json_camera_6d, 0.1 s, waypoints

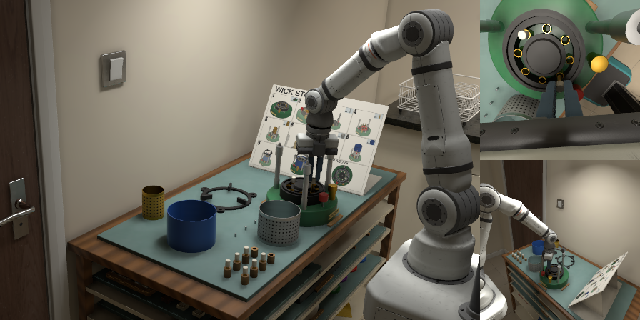R 211 45 1757, -4 93 37, 100 3 6, 10. Base. Camera 815, 5 -93 -36
{"arm": {"position": [0.211, 0.045, 1.757], "rotation": [-0.043, -0.370, 0.928, 0.998, 0.025, 0.057], "gripper": 0.010}, "base": [0.000, 0.000, 0.000]}

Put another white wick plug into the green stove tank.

{"arm": {"position": [0.211, 0.054, 1.761], "rotation": [-0.037, -0.366, 0.930, 0.998, 0.031, 0.052], "gripper": 0.008}, "base": [0.000, 0.000, 0.000]}
